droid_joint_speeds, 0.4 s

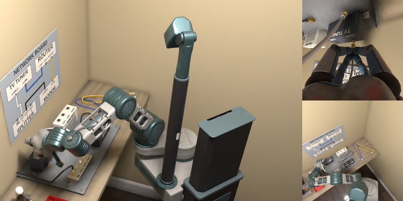R joints -68 -35 31 89 69 38 -11, 290 577 143, 73 10 -68, 32 82 47, 8, tips 0 -14 157, 14 0 158, 0 14 156, -13 0 156. Torso joints 552. Base. Camera -910 912 1312, 64 -47 -61, -55 -83 7

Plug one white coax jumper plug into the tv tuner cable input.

[0.05, 0.08, -0.08, -0.14, -0.16, 0.26, -0.13, 1.00, 0.000, 0.000, 0.000, 0.000, 0.000, 0.000, 0.000, 0.000, 0.000, 0.000, 0.000, 0.000, 0.000, 0.000, 0.000, 0.000]
